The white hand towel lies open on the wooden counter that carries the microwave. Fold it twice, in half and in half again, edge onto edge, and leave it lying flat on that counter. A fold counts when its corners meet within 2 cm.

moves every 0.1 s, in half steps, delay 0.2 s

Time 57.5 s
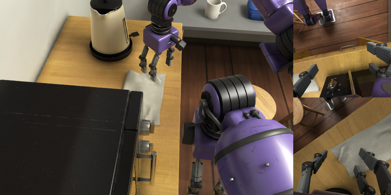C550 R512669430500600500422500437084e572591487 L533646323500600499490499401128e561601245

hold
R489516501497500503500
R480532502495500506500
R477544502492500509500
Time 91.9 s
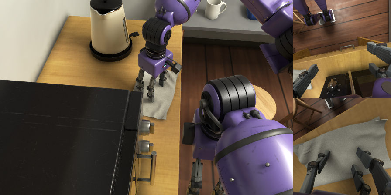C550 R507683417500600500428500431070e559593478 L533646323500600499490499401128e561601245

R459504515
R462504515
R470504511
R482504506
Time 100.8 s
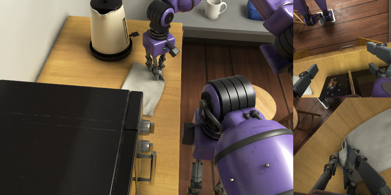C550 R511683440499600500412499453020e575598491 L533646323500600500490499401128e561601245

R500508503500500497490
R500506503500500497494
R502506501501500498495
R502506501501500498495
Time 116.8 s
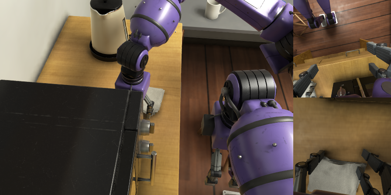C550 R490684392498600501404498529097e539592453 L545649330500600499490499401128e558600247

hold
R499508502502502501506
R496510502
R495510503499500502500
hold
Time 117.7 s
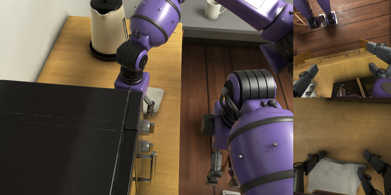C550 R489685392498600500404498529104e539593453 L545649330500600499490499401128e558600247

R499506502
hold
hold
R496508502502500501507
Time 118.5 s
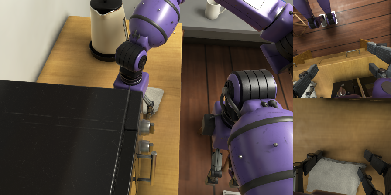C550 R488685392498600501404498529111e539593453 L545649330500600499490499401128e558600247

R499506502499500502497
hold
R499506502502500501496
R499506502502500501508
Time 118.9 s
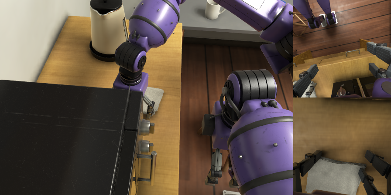C550 R488685392498600500404498529112e539593453 L545649330500600499490499401128e558600247

R497506500502500501490
R497508500500500503505
hold
R499506502500500503497
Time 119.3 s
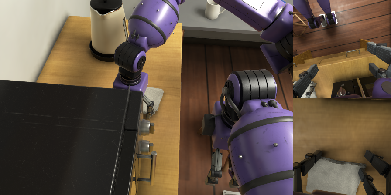C550 R488685392498600501404498529111e539593453 L545649330500600499490499401128e558600247

hold
hold
hold
hold
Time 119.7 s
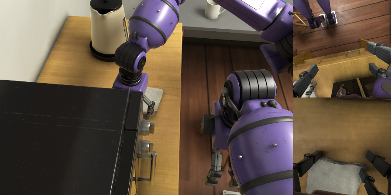C550 R488685392498600501404498529110e539593453 L545649330500600499490499401128e558600247

hold
R499492502e504488498
R500474503e508480499
R507456501500500500500
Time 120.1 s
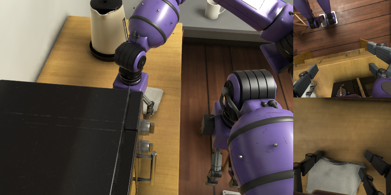C550 R488685392498600501404498529108e539592453 L545649330500600499490499401128e558600247

R517444501498502499500
R530438504498506499500
R538438508500506497500
R535450505500506497503
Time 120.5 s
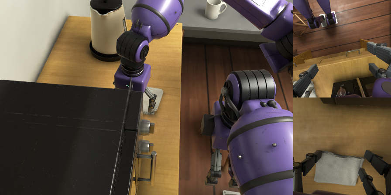C550 R492673393498600500405498531108e543587456 L545649330500600500490500401128e558600247

R523466504500504497500e518480507
R512484502
R503496500500500497500
hold
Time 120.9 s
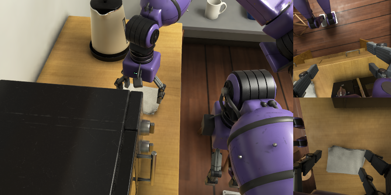C550 R497665394499600500406499534112e548582458 L545649330500600500490500401128e557600247

hold
hold
hold
R502500501500484500460
R502500501500466500460
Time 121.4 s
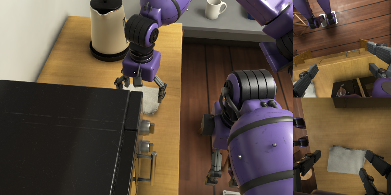C550 R497665394500600500406500534112e548583458 L545649330500600499490499401128e557600247

R502502501500450500460
R504502501500434500500e498510506
R504502501500420500500
R503502503500410500460
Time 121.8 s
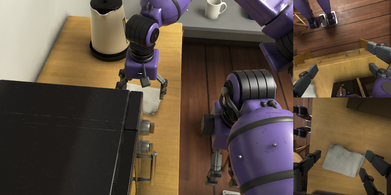C550 R498665394500600500400500497108e547585460 L545649330500600499490499401128e557600247

R505504504500408500460e498516512
R505502504500408500460
R504502501500406500460e498514509
R504502501500406500460
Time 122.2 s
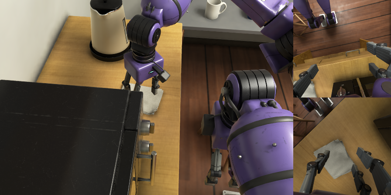C550 R499666395500600500426500433061e547589462 L545649330500600500490499401128e558600247

R504502501500406500460e499512507
R506502502500406500476
R506502502500406500500
R503504503500406500500e499512507
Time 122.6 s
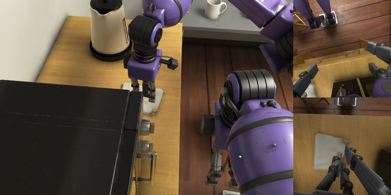C550 R500666395500600500489500401000e546592464 L545649330500600499490499401128e557600247

R503504503500406500500
R506502502500406500500
R506502502500406500500e499512507
R504502501500406500500
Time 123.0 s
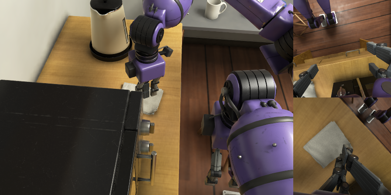C550 R501667395500600500558500418000e546595466 L545649330500600500490500401128e557600247

R504502501500406500500
R506502502500406500500e501510506
R503502503500406500500
R504502501500406500500
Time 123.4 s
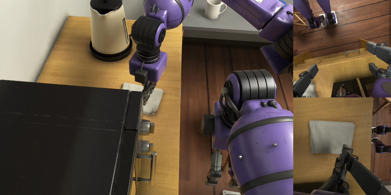C550 R502667396500600500597500477000e546598468 L545649330500600499490499401128e558600247

R506502502500406500500e501510506
R505502504500406500500
R504502501500406500500
R504502501500406500500e499512504
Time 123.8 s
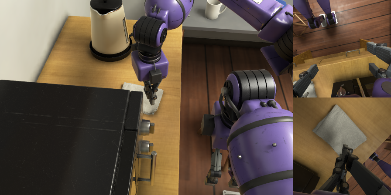C550 R503667396500600500588500547000e546600469 L545649330500600500490499401128e558600247

R504502501500406500500
R506502502500406500500e500506503
R506504502500406500500
R503502503500406500500
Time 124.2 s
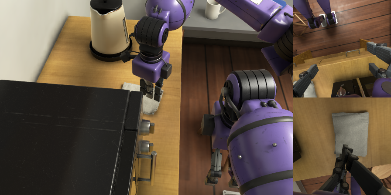C550 R504668397500600500535500594000e546603470 L545649330500600500490499401128e558600247

R503502503500414500500e500508503
R504502501500426500500
R504500501500442500500
R502500501500460500500
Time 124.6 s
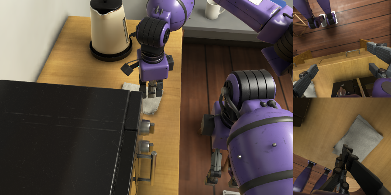C550 R505669397500600500471500596000e546605471 L545649330500600499490499401128e557600247

R500502500500480500500
R500502500500494500500
R500500500
hold
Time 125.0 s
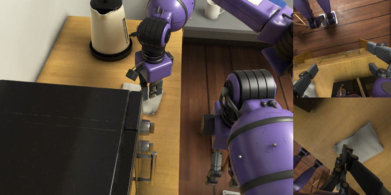C550 R506669397500600500453500588000e546606471 L545649330500600500490499401128e557600247

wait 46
R500512500
R500528500
R500540500e497510500
R500546500
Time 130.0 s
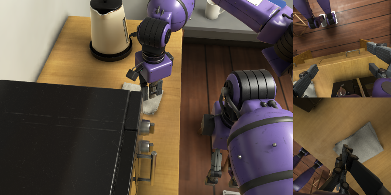C550 R505671397500600500453500588000e546608471 L545649330500600499490499401128e557600247

R500540500
R501532498
R500526500
R502522501
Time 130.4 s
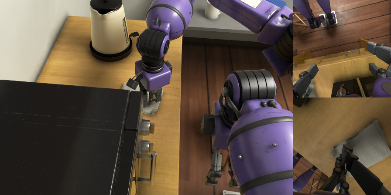C550 R505679397500600500453500588000e545611471 L545649330500600499490499401128e557600247

R500512500
hold
hold
hold
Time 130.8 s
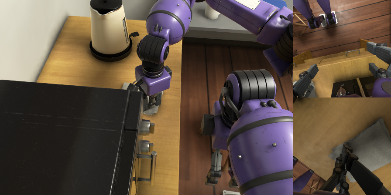C550 R505683397500600500453500588000e544612471 L545649330500600499490499401128e557600247

R503502497500500500527
R504502493
R506500487502500501500
R508500484504500501500
R509500486504500501500
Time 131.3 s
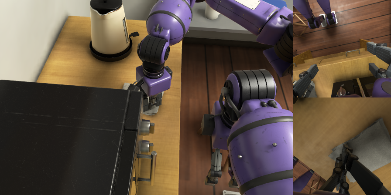C550 R506683396500600500453499588000e544612470 L545649330500600499490499401128e557600247

R507502488
hold
hold
R500506500
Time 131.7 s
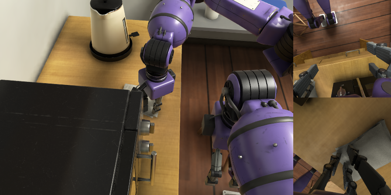C550 R508682393498600503453497588025e542611468 L545649330500600500490499401128e557600247

hold
R500506500500500500500
R502496501
R502484501
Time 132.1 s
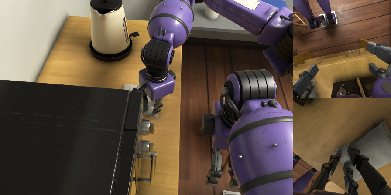C550 R508682393498600503453497588025e542611468 L545649330500600499490499401128e557600247

R500474500
R500466497e504478498
R500468497
R501474498
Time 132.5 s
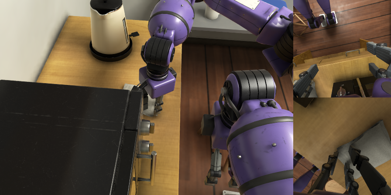C550 R508678393498600503453497588027e543609468 L545649330500600499490499401128e557600247

R500486500
hold
R500500500
hold
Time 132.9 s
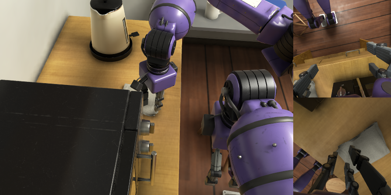C550 R508673393498600503453497588027e543607468 L545649330500600499490499401128e557600247

R500502500
R499514502
R497526500498500499500
R498530499
R500530497
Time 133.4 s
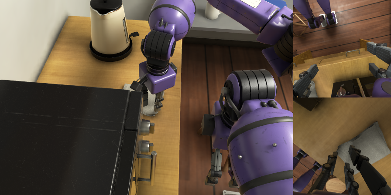C550 R508676393499600502453497588027e543608468 L545649330500600499490499401128e557600247

R503526497
R501520498
R500512500
R500506500
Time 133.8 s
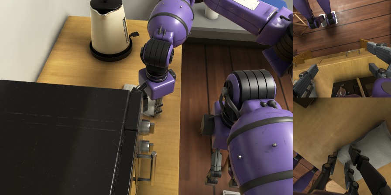C550 R508682392499600502453498588027e542611468 L545649330500600499490499401128e557600247

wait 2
R499506502500500500490
R497506503500500500490
R498506506500500497490
R498506506
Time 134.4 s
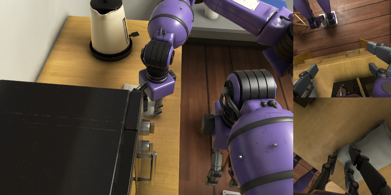C550 R508682392498600502453497588027e542612468 L545649330500600499490499401128e557600247

R497506503500500500500
hold
hold
hold
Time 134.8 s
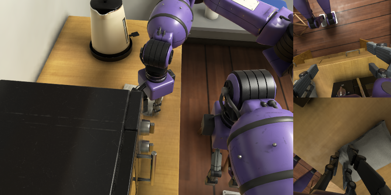C550 R507682393498600502453497588017e542612468 L545649330500600499490499401128e557600247

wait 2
R500490500
R502472501e504480498
R499452507
R501440511500500500503
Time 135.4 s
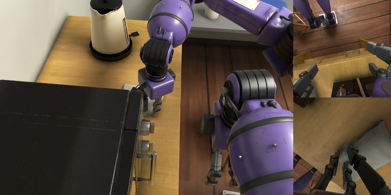C550 R507679393499600502453497588017e543610468 L544649330500600499490499401128e557600247

R500446513
R499458510
R499478507
hold
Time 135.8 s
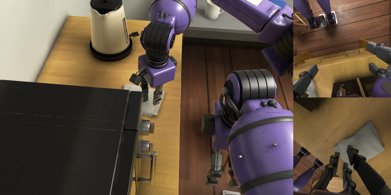C550 R507668395499600502453497588017e545605470 L545649330500600499490499401128e557600247

hold
R500500500
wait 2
R514494509498500499540
R529488519498500499540
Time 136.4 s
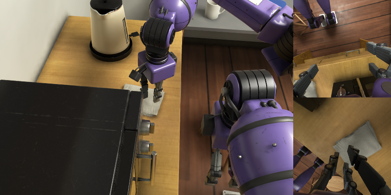C550 R507667396499600502453497588020e545605470 L545649330500600499490499401128e557600247

R548480533498500499540e539484538
R563474540498500499540e551480545
R569470545498500499540e560482550
R568472544498500499540
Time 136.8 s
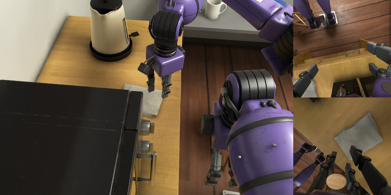C550 R517663402499600501453499588052e554602478 L545649330500600500490500401128e558600247

R553478534498500499540
R536486522500500497540
R519492511500500497540
R505498504501500498525
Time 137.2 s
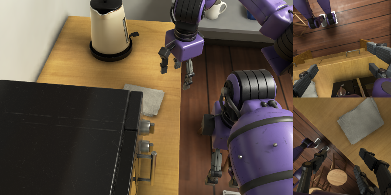C550 R529658410499600500453500588103e565600486 L545649330500600500490500401128e558600247

hold
hold
hold
hold
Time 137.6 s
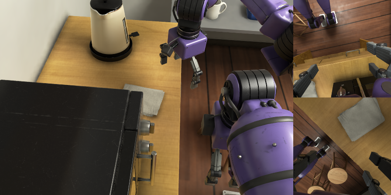C550 R530658410500600500453500588128e565600486 L545649330500600499490499401128e557600247

hold
hold
hold
hold
